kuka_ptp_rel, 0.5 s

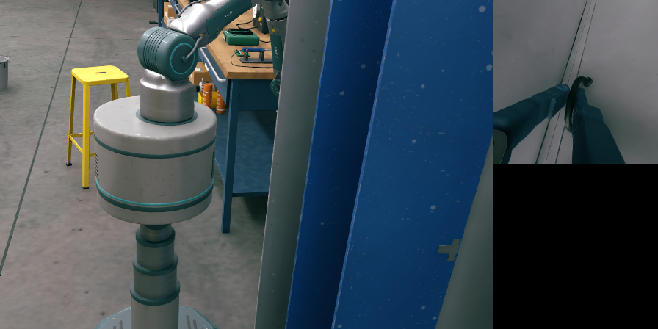R joints -33 59 104 88 -52 -21, 616 153 902, 61 -54 -57, 67 74 1, 13. Torso joints 293. Camera -101 -1424 1583, 23 87 -43, 97 -22 8

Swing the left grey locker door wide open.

PTP_REL {A1 -5.45, A2 -1.93, A3 6.93, A4 1.05, A5 -1.47, A6 6.04}
GRIP(0.0)
